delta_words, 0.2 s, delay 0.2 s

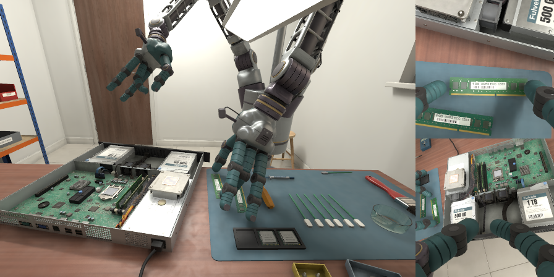R -220 79 745, 5 68 -73, -94 28 20, 15, tips 0 -23 232, 37 160 210, 0 20 234, -37 160 210. L 58 320 504, -48 88 -7, -12 1 99, 118, tips 0 75 232, 37 -164 207, 0 -71 234, -37 -164 207. Camera 358, 1 36 93, 100 -4 0

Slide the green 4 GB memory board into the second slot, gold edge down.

R right 0 close 1t500500500i500506495m500500500r500506495 L left 1 down 3 tipaway 0 open 1t500500500i500500500m500500500r500500500
